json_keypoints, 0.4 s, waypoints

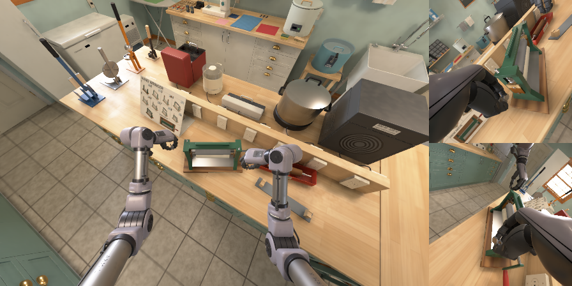R 476 -164 232, -1 5 -100, 35 94 5, 9, tips 15 35 125, 21 59 125, 5 60 126, -12 43 56, -28 40 51. L 589 227 228, 0 -4 -100, -61 79 -4, 9, tips 15 -34 125, 21 -58 125, 5 -59 126, -12 -43 55, -28 -40 50. Base. Head 0 60. Camera 226 0 902, 50 0 -87, 0 -100 0
{"right": {"points": [477.1, -169.8, 352.2, 471.4, -177.3, 231.7, 481.5, -150.2, 233.0], "thumb": [15.1, 35.3, 124.6], "index": [21.5, 58.5, 125.0], "middle": [5.0, 59.7, 125.5], "ring": [-11.8, 43.0, 55.7], "little": [-27.7, 40.1, 50.6]}, "left": {"points": [588.2, 231.7, 348.0, 579.8, 238.5, 227.6, 597.6, 215.2, 228.6], "thumb": [14.9, -34.1, 124.6], "index": [21.4, -58.1, 124.9], "middle": [5.0, -58.8, 125.7], "ring": [-11.8, -43.4, 55.4], "little": [-27.7, -40.1, 50.4]}, "base": [0.0, 0.0, 0.000], "head": [0.000, 1.048]}

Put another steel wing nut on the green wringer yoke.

{"right": {"points": [549.9, -143.7, 397.6, 545.8, -147.4, 277.3, 551.3, -128.2, 278.2], "thumb": [16.1, 50.1, 119.7], "index": [21.5, 53.0, 123.1], "middle": [5.0, 50.0, 121.8], "ring": [-11.6, 43.1, 55.7], "little": [-27.4, 39.8, 51.0]}, "left": {"points": [615.7, 176.8, 395.8, 610.6, 181.1, 275.6, 617.6, 162.4, 276.3], "thumb": [16.9, -50.2, 118.9], "index": [20.5, -51.5, 122.7], "middle": [5.0, -50.0, 121.7], "ring": [-11.6, -43.5, 55.3], "little": [-27.3, -39.4, 50.8]}, "base": [0.1, -0.1, 0.000], "head": [-0.011, 1.051]}
